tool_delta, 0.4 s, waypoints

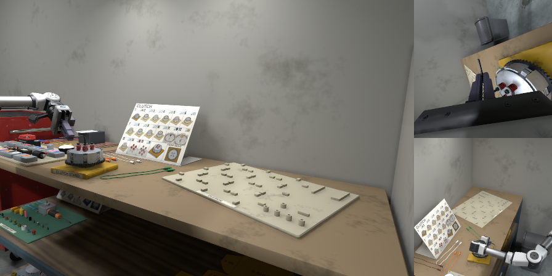R -499 151 951, 64 52 -57, -40 85 33, 4. Base. Camera 299, 1 14 99, 100 -4 0

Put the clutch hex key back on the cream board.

R499480490500498499496 B500500500
